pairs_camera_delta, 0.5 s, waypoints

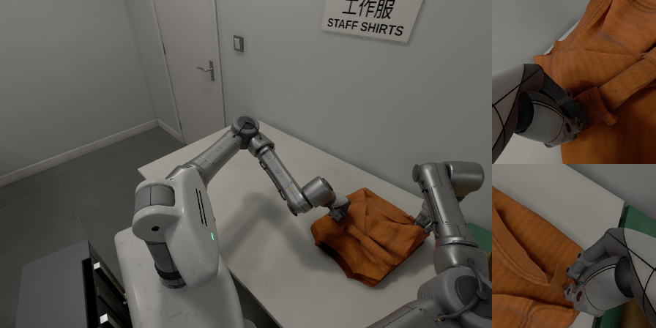R 569 202 790, -37 85 38, 77 5 64, 0, tips 19 50 131, 27 63 136, 7 60 136, -11 53 132. L 338 206 904, 6 76 65, -85 38 -36, 0, tips 20 -55 131, 27 -59 136, 6 -46 130, -11 -51 131. Base. Camera 792, -2 -78 -63

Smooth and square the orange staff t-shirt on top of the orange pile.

R: thumb thumb_x=+3 thumb_y=+30 thumb_z=-17 index index_x=-6 index_y=-24 index_z=-11 middle middle_x=-1 middle_y=-14 middle_z=-6 ring ring_x=+0 ring_y=+0 ring_z=+0 | L: position x=+2 y=+7 z=+7 rotation rx=-0.4 ry=-0.4 rz=+0.5 thumb thumb_x=+3 thumb_y=-29 thumb_z=-18 index index_x=-7 index_y=+24 index_z=-12 middle middle_x=+0 middle_y=+1 middle_z=+0 ring ring_x=+0 ring_y=+0 ring_z=+0 | base forward=+0 left=+0 turn_left=+0.0
